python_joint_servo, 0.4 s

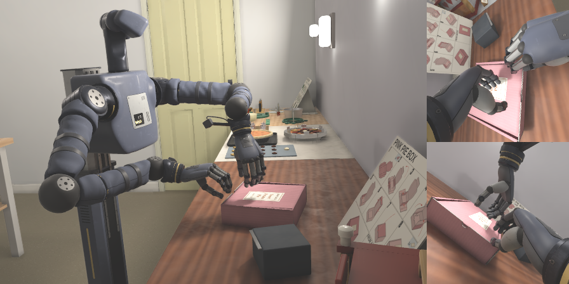R joints 28 55 -71 135 -33 -61 83, 461 -123 896, 62 16 -77, 74 19 64, 18, tips 15 30 125, 21 63 125, 4 63 126, -12 64 122, -27 66 110. L joints 85 15 -91 92 72 -68 26, 509 -55 918, -10 23 -97, -59 77 24, 46, tips 15 -16 125, 21 -77 125, 4 -78 125, -12 -78 122, -28 -80 109. Torso joints 676. Base. Camera 873 -1203 1298, -36 91 -21, 93 36 -7
right.servo_j([0.486, 0.957, -1.242, 2.362, -0.574, -1.062, 1.457])
right.gripper.move(0.018)
right.move_thumb(0.015, 0.030, 0.125)
right.move_index(0.021, 0.063, 0.125)
right.move_middle(0.004, 0.063, 0.126)
right.move_ring(-0.012, 0.064, 0.122)
right.move_little(-0.027, 0.066, 0.110)
left.servo_j([1.478, 0.255, -1.586, 1.610, 1.252, -1.195, 0.459])
left.gripper.move(0.046)
left.move_thumb(0.015, -0.016, 0.125)
left.move_index(0.021, -0.077, 0.125)
left.move_middle(0.004, -0.078, 0.125)
left.move_ring(-0.012, -0.078, 0.122)
left.move_little(-0.028, -0.080, 0.109)
torso.move(0.676)
base.move(0.000, 0.000, 0.000)

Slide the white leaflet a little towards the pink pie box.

right.servo_j([0.485, 0.956, -1.243, 2.367, -0.575, -1.068, 1.453])
right.gripper.move(0.017)
right.move_thumb(0.015, 0.031, 0.125)
right.move_index(0.022, 0.063, 0.125)
right.move_ring(-0.012, 0.063, 0.121)
left.servo_j([1.477, 0.253, -1.586, 1.606, 1.253, -1.194, 0.457])
left.gripper.move(0.047)
left.move_thumb(0.015, -0.016, 0.124)
left.move_index(0.021, -0.078, 0.126)
left.move_middle(0.003, -0.078, 0.125)
